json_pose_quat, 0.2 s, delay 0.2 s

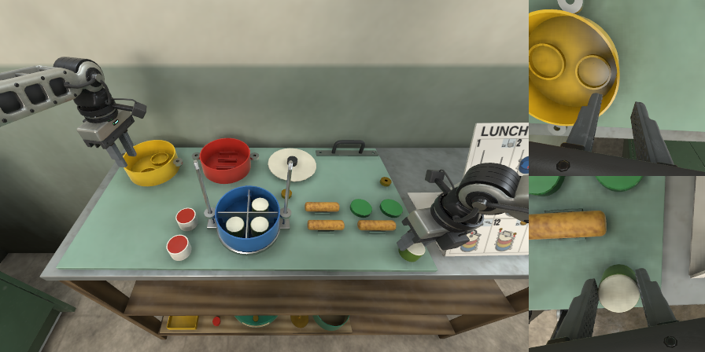R 368 -329 49, 10 2 -99, 17 -99 0, 40. L 569 355 124, 0 0 -100, -98 18 0, 32. Base. Head 0 46. Camera 120 0 518, 69 0 -72, 0 -100 0
{"right": {"position": [0.368, -0.329, 0.049], "rotation": [0.007, -0.995, -0.085, -0.052], "gripper": 0.040}, "left": {"position": [0.569, 0.355, 0.124], "rotation": [0.001, -0.642, 0.767, 0.002], "gripper": 0.032}, "base": [0.000, 0.000, 0.000], "head": [-0.001, 0.803]}

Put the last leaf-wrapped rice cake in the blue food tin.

{"right": {"position": [0.374, -0.324, 0.062], "rotation": [0.007, -0.995, -0.089, -0.052], "gripper": 0.038}}
